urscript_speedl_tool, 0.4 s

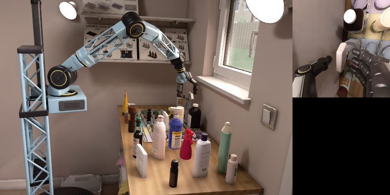R 335 406 1697, 40 91 4, -90 41 -16, 58, tips 0 -40 175, 30 39 178, 0 42 178, -30 37 178. Camera 644, 1 25 97, 100 -4 0

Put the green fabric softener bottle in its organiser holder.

speedl(in_tool([0.010, 0.007, -0.090, -0.02, 0.01, 0.04]), a=5)
rq_move(103)
set_thumb([0.000, -0.031, 0.000])
set_index([0.000, 0.031, 0.000])
set_middle([0.000, 0.030, 0.001])
set_ring([0.000, 0.032, 0.000])
